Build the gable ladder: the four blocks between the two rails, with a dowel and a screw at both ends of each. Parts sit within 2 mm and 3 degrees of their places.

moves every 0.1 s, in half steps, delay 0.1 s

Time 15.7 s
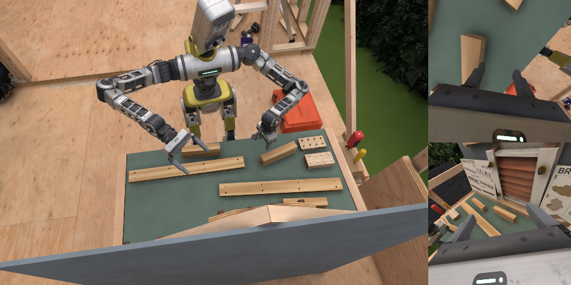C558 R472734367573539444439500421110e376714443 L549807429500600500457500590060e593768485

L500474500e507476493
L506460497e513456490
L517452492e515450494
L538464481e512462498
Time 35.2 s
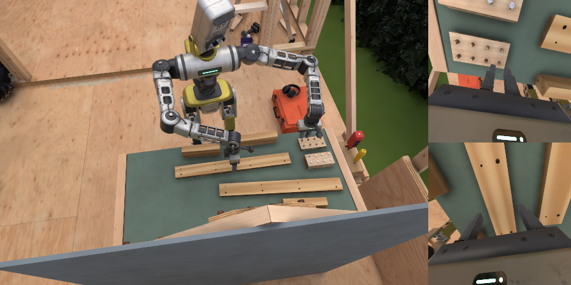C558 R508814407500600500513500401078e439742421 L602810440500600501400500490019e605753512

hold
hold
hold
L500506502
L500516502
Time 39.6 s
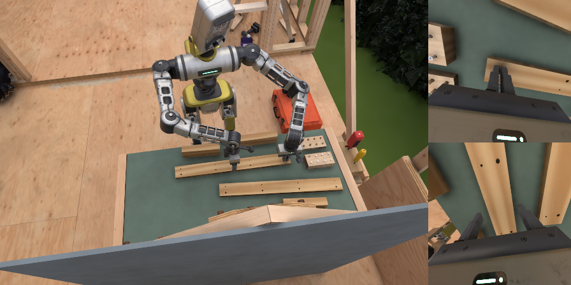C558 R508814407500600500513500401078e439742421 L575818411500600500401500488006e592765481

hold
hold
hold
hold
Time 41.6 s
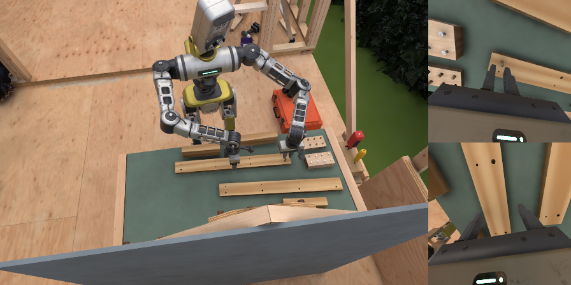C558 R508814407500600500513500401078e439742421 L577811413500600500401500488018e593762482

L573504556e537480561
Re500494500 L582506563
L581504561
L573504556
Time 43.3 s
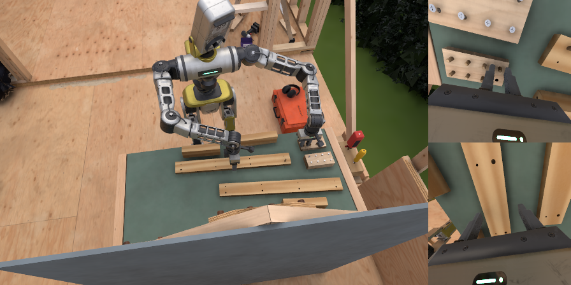C558 R508814407500600500513500401078e439741421 L603819432500600500401500488021e604758504

hold
hold
L500500500500500500479
hold
hold
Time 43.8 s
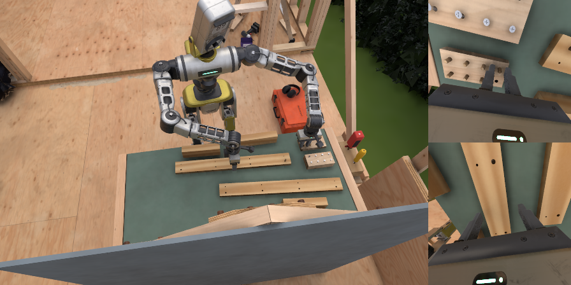C558 R508814407500600500513500401078e439741421 L603820432500600500401500488012e603759504

hold
hold
hold
R493494507 L500488500
R486484514 L500470500
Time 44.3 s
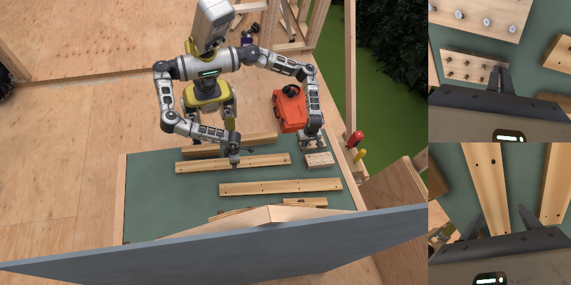C558 R508814407500600500513500401078e439741421 L603820432500600500401500488006e603759504

R474470528 L500444500
R463458538 L498426500
R457452542 L489428495
R459454542 L474444489
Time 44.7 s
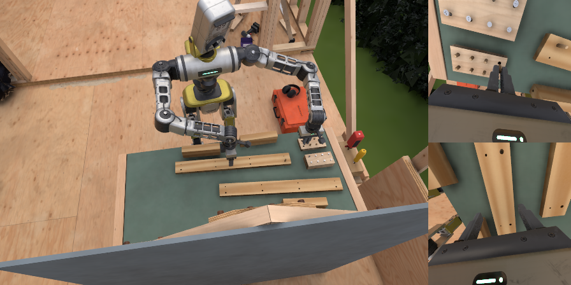C558 R503808412500600500513500401078e433737420 L603809432500600500401500488006e604756505

R468466533e468470500 L447468479
R481478521 L423488470
R491490509 L404500463
L398502462
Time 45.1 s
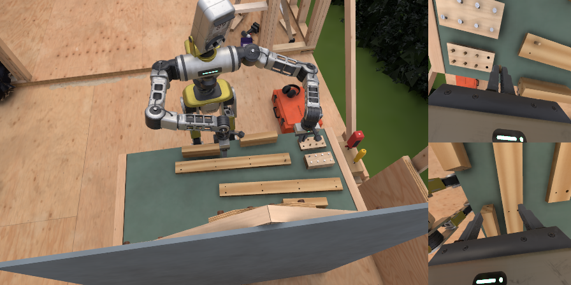C558 R496800419500600500513499401078e425731420 L593801428501600500401500488006e603755499

L395500460500500502500e471516437
L393500460e467512434
L393500460e460512431
L393500460
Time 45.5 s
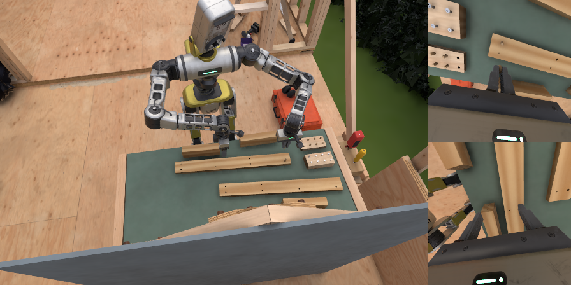C558 R496800420500600500513500401078e425731420 L568801419500600500401500488006e595760482

L395500460
L395502460
L398504462
L404510463
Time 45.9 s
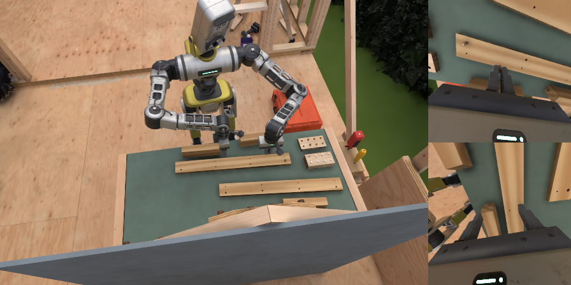C558 R496800419500600500513500401078e425731420 L548801412500600500401500488006e586762471

L425530472
L451548483
L477548491
R500500500 L494536497
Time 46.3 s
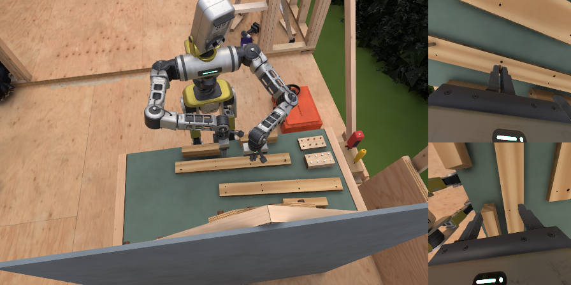C558 R496800419500600500513500401078e425731420 L532807406500600500401500488006e574765463

L500520500
hold
hold
hold
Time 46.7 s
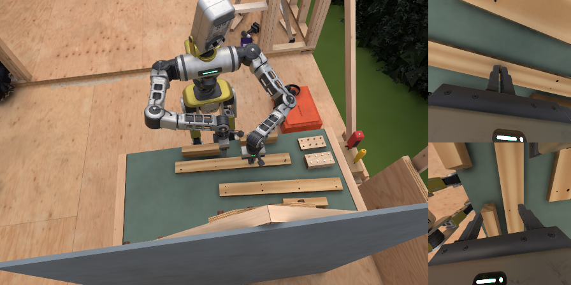C558 R496800419500600500513500401078e425731420 L531812406500600500401500488006e573767463

L499504504
L499510510
L499518510
L499524506
L499524504
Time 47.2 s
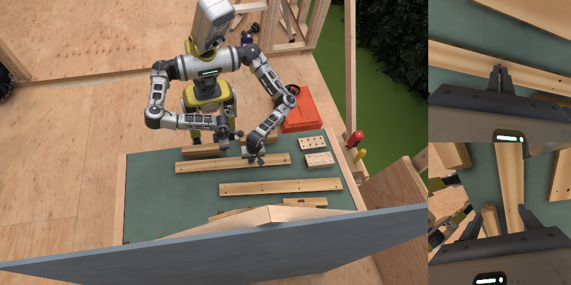C558 R496800419500600500513500401078e425731420 L531814407500600500401500488006e574768464

L500520502e502502502
L500512500
hold
hold
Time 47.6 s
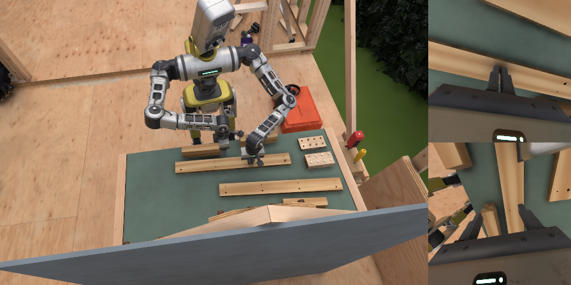C558 R496800420500600500513500401078e425731420 L531818407500600500401500488006e574769465

hold
L500502500500498500512
hold
L502502500500500500500
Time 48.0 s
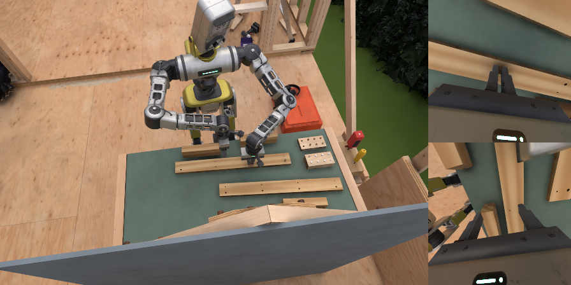C558 R496800419500600500513500401078e425731420 L531818408500600500401500487018e574769465

hold
L500500500
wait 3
L500498500
L500488500
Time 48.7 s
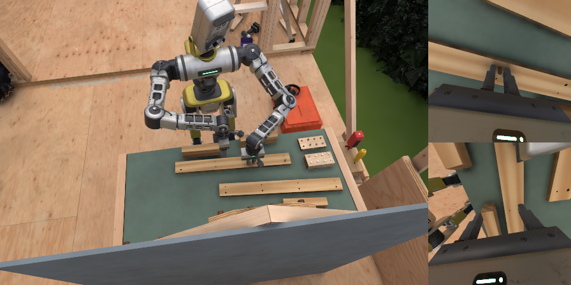C558 R496800419500600500513500401078e425731420 L531819407500600500401500487018e574770465

L500476500
L504466501
L511462505
L532474514
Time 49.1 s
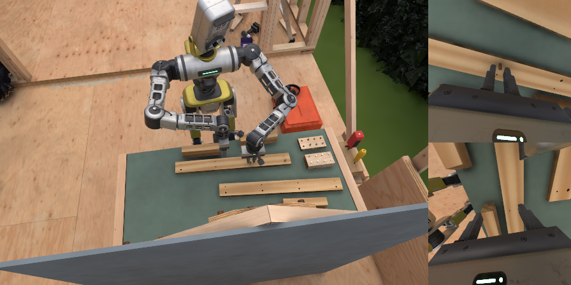C558 R496800419500600500513500401078e425731420 L531813408500600500401500488018e575768464

L554490523500500500503
L575500532
L588502538
L595502543
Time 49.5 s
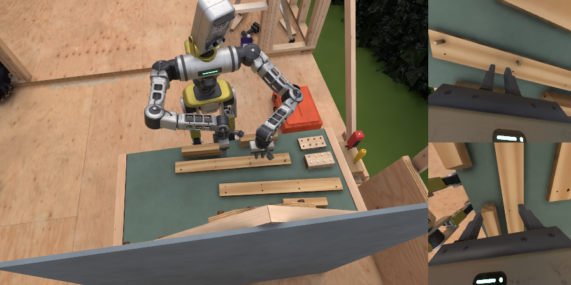C558 R496800419500600500513500401078e425731420 L544811413500600499401500487021e583766470

L595502543
L597504541e550478568
L597502541
L597502543
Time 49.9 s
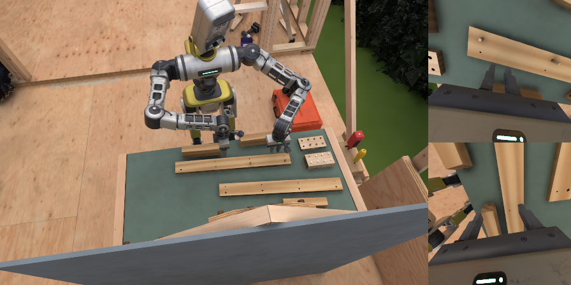C558 R496800419500600500513500401078e425731420 L564811422500600499401500488021e594764485

L595502543
L597502541
L597502541
L597502543
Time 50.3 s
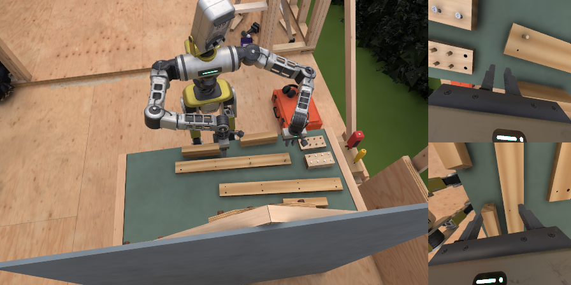C558 R496800419500600500513500401078e425731420 L585812431500600500401500488021e602759499

L595502541
L588502538
L575502534
L554502523
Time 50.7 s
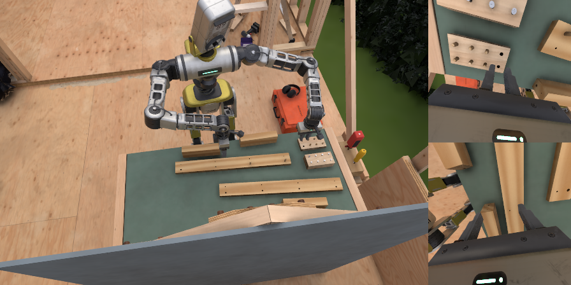C558 R496800419500600500513500401078e425731420 L604812439500600500401500488021e605754511

L532502516
L515500506
hold
hold
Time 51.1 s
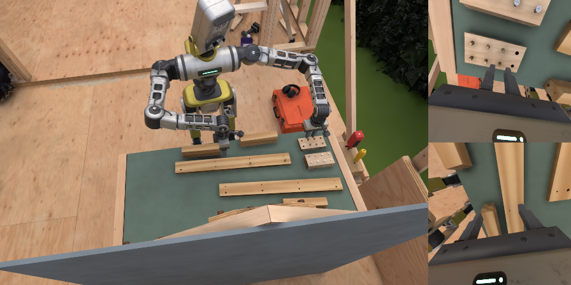C558 R496800419500600500513500401078e425731420 L611812442500600500401500488021e606752514

L500500500
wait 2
L500508500
L500516500
L500526500
L500530500
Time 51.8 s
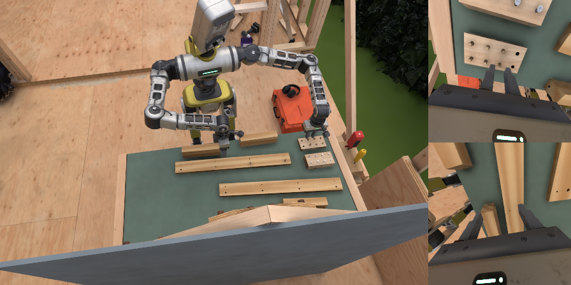C558 R496800419500600500513500401078e425731420 L611814442500600500401500488021e606753514

L500528500
L500520500
L500510500
hold
